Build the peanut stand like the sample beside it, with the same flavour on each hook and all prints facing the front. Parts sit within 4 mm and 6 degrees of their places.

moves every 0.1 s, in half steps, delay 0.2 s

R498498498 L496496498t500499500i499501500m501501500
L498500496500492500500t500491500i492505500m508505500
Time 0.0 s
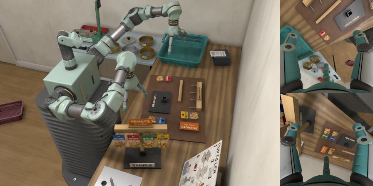C542 R474719483500600500531500595142t500418647i571541647m429541647e450681421 L537712591500600500469500405142t500582647i571459647m429459647e479675625

L499508494500482500500t500488500i490506500m510506500
L501520492500470500500t500489500i490505500m510505500
L505534487500460500500t500492500i491505500m509505500
L506544483500454500500t500494500i490505500m510505500
L508552481500452500500t500495500i490506500m510506500
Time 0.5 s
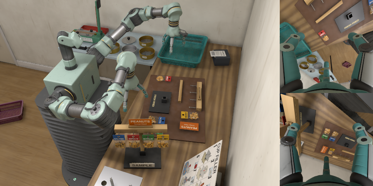C542 R474719483500600500531500595142t500418647i571541647m429541647e450681421 L538714590500600500480500402123t500569647i560465647m440465647e480676625

L510556479500452500500t500495500i491506500m509506500
L510558477500452498500t500493500i490506500m510506500
L510560477500452498500t500492500i490506500m510506500
L510562477500452498500t500492500i490506500m510506500
L512564477500452500500t500492500i490506500m510506500
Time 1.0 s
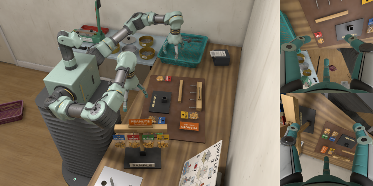C542 R474719483500600500531500595142t500418647i571541647m429541647e450681421 L540725587500600500513500401094t500560647i546474647m454474647e483683625

L512566477500452500500t500492500i489506500m511506500
L512566475500452500500t500491500i495503500m505502500
L512566475500452500500t500489500i495503500m505503500
L512566475500452500500t500488500
L512568477500452500500t500496499i494504498m506504498
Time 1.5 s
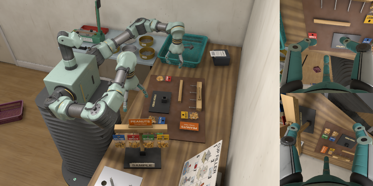C542 R474719483500600500531500595142t500418647i571541647m429541647e450681421 L543739582500600500546500411066t500547647i533481647m467481647e487692624

L512568477500452498500t500486496i480511493m520511493
L512570477500452498500t500496499i496502499m504502499
L512570475500452498500t500487497i489506496m511506496
L512570475500452500500t500503502i511494503m489494503
L512570477500452500500
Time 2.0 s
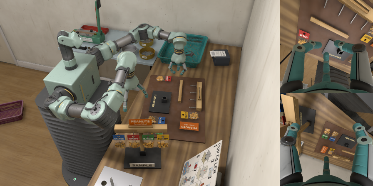C542 R474719483500600500531500595142t500418647i571541647m429541647e450681421 L546754577500600500573500432038t500532645i521488644m479488644e491701622

L510572479500452500500m490494503
L508572479500452498500
L508574481500452498500
L506570483500456498500
L505564487500460500500
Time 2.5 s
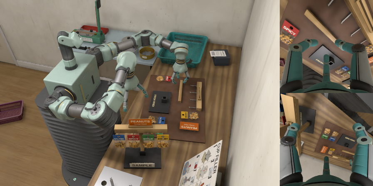C542 R474719483500600500531500595142t500418647i571541647m429541647e450681421 L549769573500600500592500460053t500535647i530483646m470483646e494711619

L501546492500470500500
hold
L498508498
hold
hold
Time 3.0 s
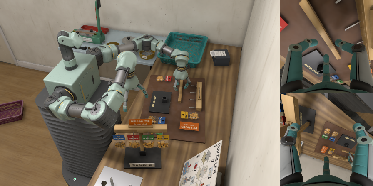C542 R474719483500600500531500595142t500418647i571541647m429541647e450681421 L550780571500600500598500481054t500535647i530483646m470483646e496718616

hold
hold
hold
L496494498
L496492498
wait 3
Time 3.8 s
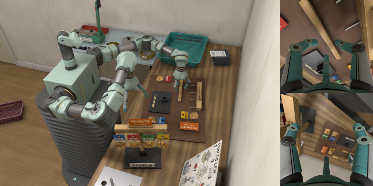C542 R474719483500600500531500595142t500418647i571541647m429541647e450681421 L550780571500600500598500482054t500535647i530483646m470483646e496718616

L498510498
L498526498
L498538498
L498538500
L498532500
L498526500
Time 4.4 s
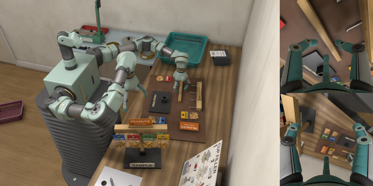C542 R474719483500600500531500595142t500418647i571541647m429541647e450681421 L550783571500600500598500482054t500535647i530483646m470483646e496720616

hold
hold
hold
Lt500496500i497501500m503502500
Lt500495500i496502500m504502500
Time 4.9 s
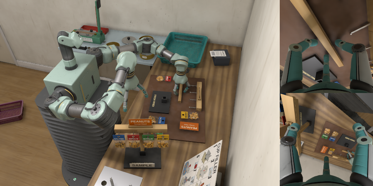C542 R474719483500600500531500595142t500418647i571541647m429541647e450681421 L550789571500600500598500482054t500535647i530483646m470483646e496723616

Lt500495500m504502500
Lt500495500i496502500m504502500
Lt500495500i496502500m504502500
Lt500495500m504502500
Lt500495500i497502500m504502500
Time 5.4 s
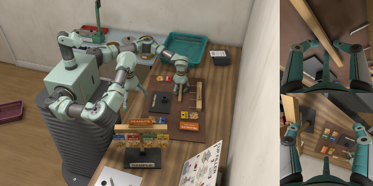C542 R474719483500600500531500595142t500418647i571541647m429541647e450681421 L550789571500600500598500482045t500530647i527484646m474485646e496723616

Lt500495500i497502500m504503500
Lt500495500i497502500m504503500
Lt500495500i497502500m504503500
Lt500500499i496502500m499500500
Lt500501499m499500500
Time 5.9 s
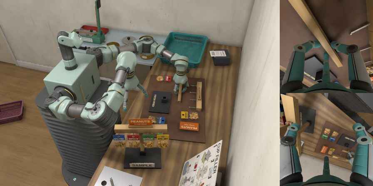C542 R474719483500600500531500595142t500418647i571541647m429541647e450681421 L550789571500600500598500482031t500522647i522487646m480488647e496723616

Li496503500
Li496503500
Li496503500
Lt500496499i496503498m505503498
Lt500487495i487509492m516509492
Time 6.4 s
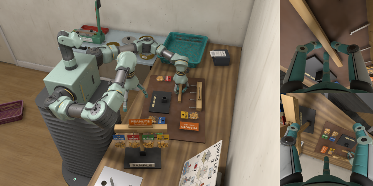C542 R474719483500600500531500595142t500418647i571541647m429541647e450681421 L550789571500600500598500482029t500523646i518489647m480488647e496723616

Lt500480491i479513486m524514486
Lt500478489i479514485m521514486
Lt500476488i486515489m512513492
Lt500476487i491515492m506513494
L498492498t500478489i486514489m513513490
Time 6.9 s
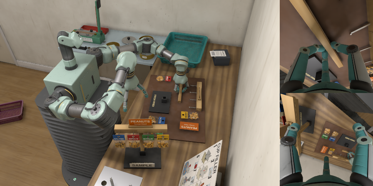C542 R474719483500600500531500595142t500418647i571541647m429541647e450681421 L550789571500600500598500482013t500522646i506491642m494491641e496723616

L498486498
L498476498
L496468498
L496458500
L496454500
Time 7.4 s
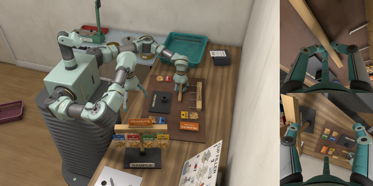C542 R474719483500600500531500595142t500418647i571541647m429541647e450681421 L550788571500600500598500482012t500521646i505491642m494491641e496722616

L498462498
hold
hold
hold
hold
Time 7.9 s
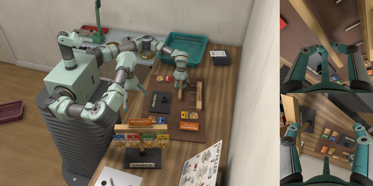C542 R474719483500600500531500595142t500418647i571541647m429541647e450681421 L550781571500600500598500482012t500521646i505491642m494491641e496719616

L496488500492492505500
L494480499485484512500
L488474499478476520500
L486472497476472525500
L481472496477468527500
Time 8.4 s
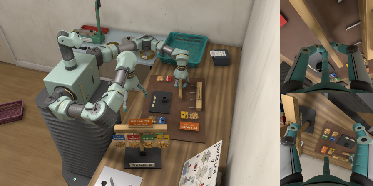C542 R474719483500600500531500595142t500418647i571541647m429541647e450681421 L550779571496600495599503487012t500521646i505491642m494491641e495718617

L481472496479468528500
R496498498 L479472494481466530500
L479474494483466532500
L479476492485466532500
L479478494487466533500
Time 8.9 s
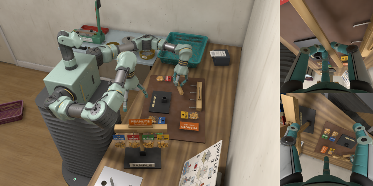C542 R474719483500600500531500595142t500418647i571541647m429541647e450681421 L546774570480595477597522508012t500521646i505491642m494491641e495719617

L479478494489466533500
L479478494491468533500
L479478492491468535500
L479480492493468535500
L481480492493468535500
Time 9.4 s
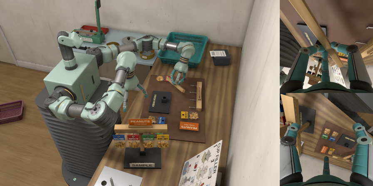C542 R474719483500600500531500595142t500418647i571541647m429541647e450681421 L542770568466586463585545527012t500521646i505491642m494491641e496719616

L481482494496468537500
L481482494498468536500
L481482492500468536500
L481482492500468536500
L481482492500468538500
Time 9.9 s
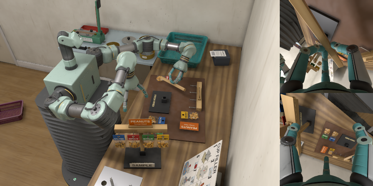C542 R474719483500600500531500595142t500418647i571541647m429541647e450681421 L538766567455574451562566542012t500521646i505491642m494491641e496721615

L481482492502470538500
L483482490502470538500
L483482490504470538500
L483484490504470538500
L483484492504472540500
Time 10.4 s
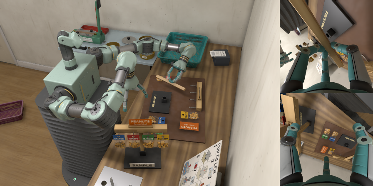C542 R474719483500600500531500595142t500418647i571541647m429541647e450681421 L535763565449562441532578554012t500521646i505491642m494491641e496723615

L483484490504472540500
L483482490504472540500e490528505
L483484490504472540500
L483482490504472540500
L483484488504472540500
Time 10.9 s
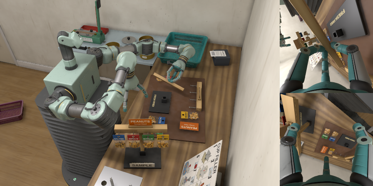C542 R474719483500600500531500595142t500418647i571541647m429541647e450681421 L533760563446550432501581559012t500521646i505491642m494491641e495727616

L483484488504474540500
L485484487504474540500
L485484487506474540500
L484484485506474542500
L484484485504474542500
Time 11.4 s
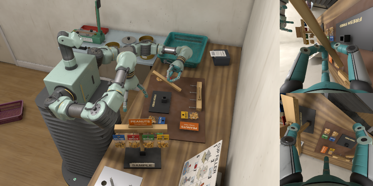C542 R474719483500600500531500595142t500418647i571541647m429541647e450681421 L530757560448536423464573558012t500521646i505491642m494491641e492732620

L484484485504474542500
L484484485502474542500
L484484484502474542500
L484486484502474542500
L484486482502476542500
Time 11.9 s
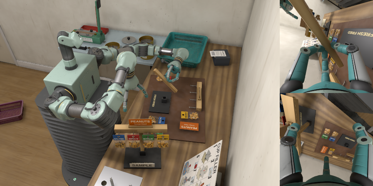C542 R474719483500600500531500595142t500418647i571541647m429541647e450681421 L528754557454525415435556551012t500521646i505491642m494491641e487737625

L486486481500476542500
L486486481498476542500i487515489
L486488479498476542500
L484490480496476543500
L484494480496476543500
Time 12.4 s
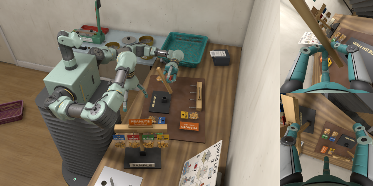C542 R474719483500600500531500595142t500418647i571541647m429541647e450681421 L526751554464513408414533538012t500521646i505491642m494491641e481742631

L484498482494478543500
L486504483494480539500
L491510487493482533500
L493508491
L495504494497494510500
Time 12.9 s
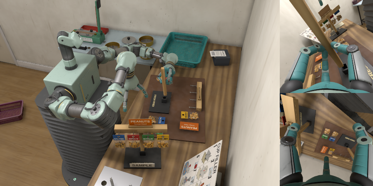C542 R474719483500600500531500595142t500418647i571541647m429541647e450681421 L524751550476502403403509524012t500521646i505491642m494491641e474745637

hold
hold
hold
hold
L498508498500502500500
L500516498500504500500
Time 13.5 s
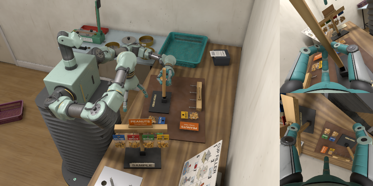C542 R474719483500600500531500595142t500418647i571541647m429541647e450681421 L523752549481498402402500519012t500521646i505491642m494491641e472746638

L500518498
L500512498
L498506500
L498504498
L498504498
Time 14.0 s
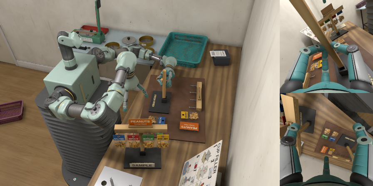C542 R474719483500600500531500595142t500418647i571541647m429541647e450681421 L524755549479498402402500521012t500521646i505491642m494491641e472747637

L498504498
L498506498
L498506498
hold
hold
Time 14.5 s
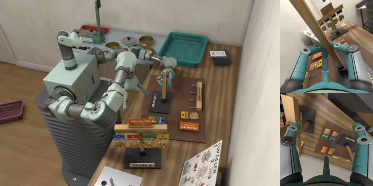C542 R474719483500600500531500595142t500418647i571541647m429541647e450681421 L524757549479498402402500521012t500521646i505491642m494491641e473748636

hold
L496512500
L496522500
L496534498
L498542496i486514488
L498540496
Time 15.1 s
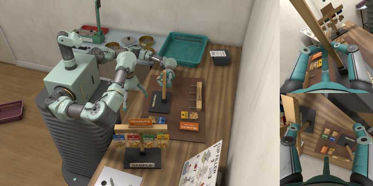C542 R474719483500600500531500595142t500418647i571541647m429541647e450681421 L524757549479497402402500521012t500521646i506491642m495491641e473749636

L498534498
L496526498m510512491
hold
hold
hold
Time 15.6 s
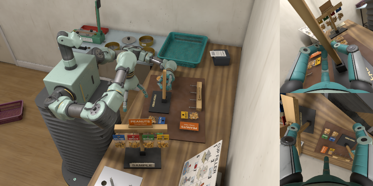C542 R474719483500600500531500595142t500418647i571541647m429541647e450681421 L524763549479497402402500521012t500521646i507491643m496491641e473751635

hold
L498502496
L496496496
L496490496
L496486498502500498500
L498482498
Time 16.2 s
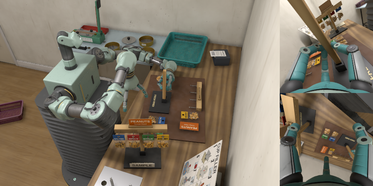C542 R474719483500600500531500595142t500418647i571541647m429541647e450681421 L524763549479497402402500521012t500521646i507491643m496491641e473751635

L498478498
hold
L496488498
L498492500
L498494500
